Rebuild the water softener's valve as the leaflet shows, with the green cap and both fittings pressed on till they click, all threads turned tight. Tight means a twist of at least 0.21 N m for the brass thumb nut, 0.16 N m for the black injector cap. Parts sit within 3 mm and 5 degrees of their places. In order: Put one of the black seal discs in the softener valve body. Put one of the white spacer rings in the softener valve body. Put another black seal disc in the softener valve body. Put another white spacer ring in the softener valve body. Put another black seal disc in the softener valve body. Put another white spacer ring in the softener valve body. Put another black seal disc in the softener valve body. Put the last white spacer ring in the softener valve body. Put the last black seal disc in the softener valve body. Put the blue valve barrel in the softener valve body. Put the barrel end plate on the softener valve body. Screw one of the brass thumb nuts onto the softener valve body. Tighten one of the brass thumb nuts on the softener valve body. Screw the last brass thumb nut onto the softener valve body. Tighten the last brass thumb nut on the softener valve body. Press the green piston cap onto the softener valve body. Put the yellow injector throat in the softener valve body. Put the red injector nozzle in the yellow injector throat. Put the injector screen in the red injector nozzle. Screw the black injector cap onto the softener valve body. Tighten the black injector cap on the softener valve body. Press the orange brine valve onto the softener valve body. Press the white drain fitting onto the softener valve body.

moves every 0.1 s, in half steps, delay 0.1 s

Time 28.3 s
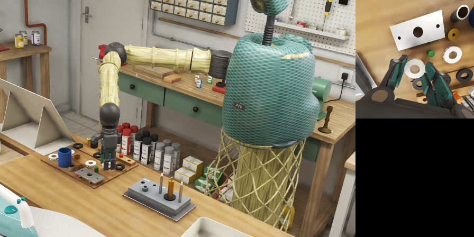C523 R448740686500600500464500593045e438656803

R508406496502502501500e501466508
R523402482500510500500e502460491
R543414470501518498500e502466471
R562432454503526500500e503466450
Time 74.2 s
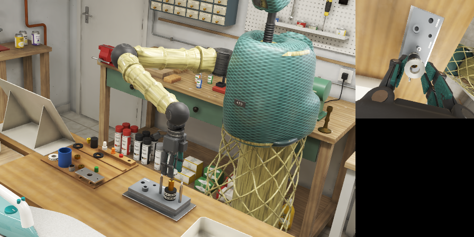C523 R516717638500600500555500583045e454641740

hold
hold
hold
R501514498
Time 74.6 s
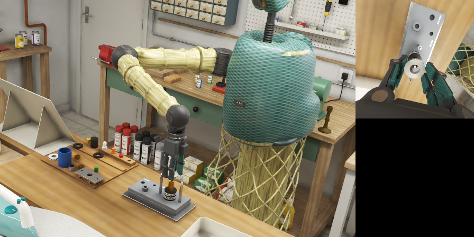C523 R516718638500600500556500583045e455641740

R500526500
R502528501e501520496
R502526501
R500530500
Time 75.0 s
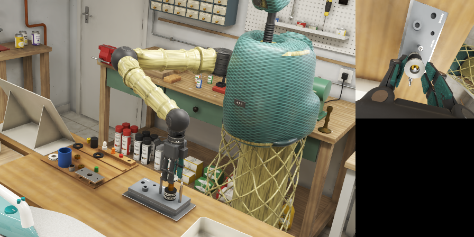C523 R516723638500600500556500583045e455644739

R500532500
R500534500e502522494
R500530500
R500524500
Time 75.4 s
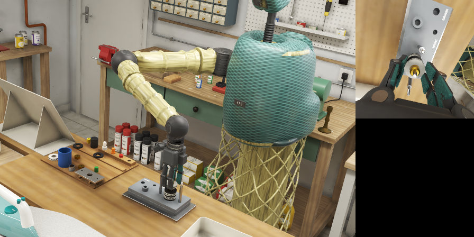C523 R516730638500600500556500583045e455647738

R500518500
hold
hold
hold
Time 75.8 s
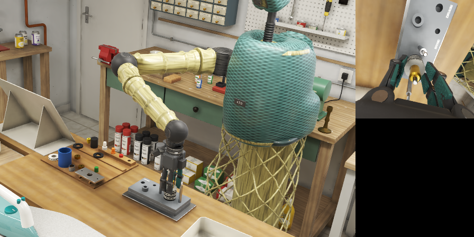C523 R516734638500600500556500583045e455649738

R502502501500500500510
hold
hold
hold
R501486498
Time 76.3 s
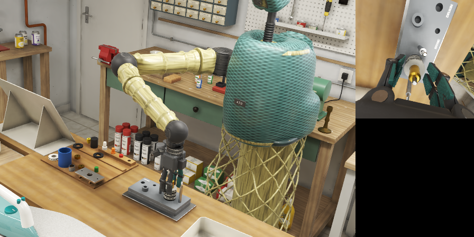C523 R516734638500600500556500583056e455649738

R501462498e499482504
R500434500e497470508
R498414503e497460510
R480416520500490500500e488456529
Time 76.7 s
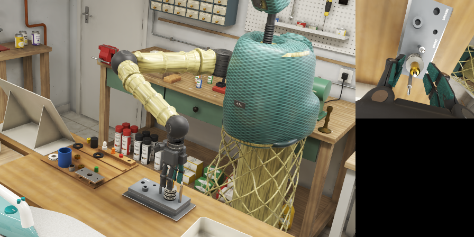C523 R516726638500600500556500583056e455646739

R453448549502476501500e471474565
R430470570500468500504e462486587
R424488578501464498500e462498594
R424494578501462498500e465504596
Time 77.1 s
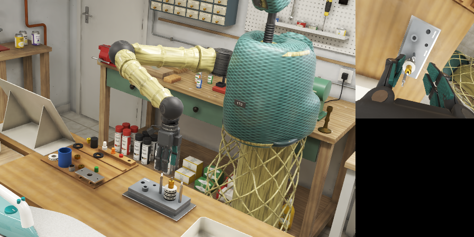C523 R507713647500600499543501590059e449639752

R427500577502462501500e469504597
R424502578502464501500e474506598
R424500578503464500500e478502599
R424500578503464500500e481506601
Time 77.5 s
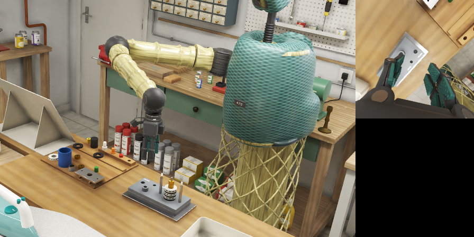C523 R490713664500600499516501599060e442640773

R425498576500464500500e487506600
R427500577500464500500e492506597
R425500579502464501500e496504595
R424498578502464501500e499508597
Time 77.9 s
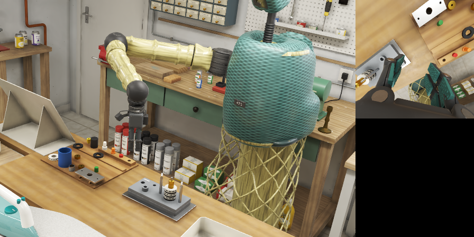C523 R473713681500600499488501599060e439641796

R425498576502462501500e503510592
R425502576502462501500e506510588
R424502578500464500500e511506588
R427508577500464500500e513512585
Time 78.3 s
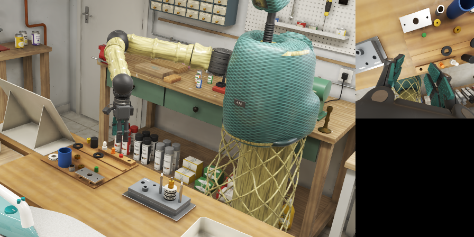C523 R458713696500600499464500593060e439643817

R428516576502464501500e515516574
R429532571502466501500e515516566
R435548566502470501500e514522561
R451564551502476501500
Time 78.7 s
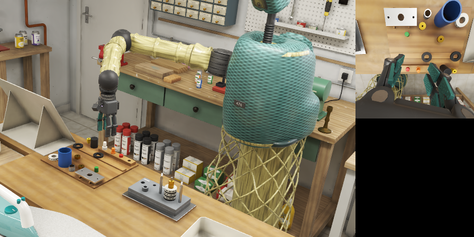C523 R440717715500600499437500578060e442646834

R471580531500484500500
R488582513500492500500
R496572505
R502556501e496520492
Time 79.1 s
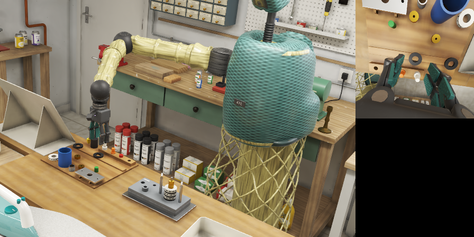C523 R432733722501600500428501569060e443651840

R501540498
R501524498
R501508498
hold
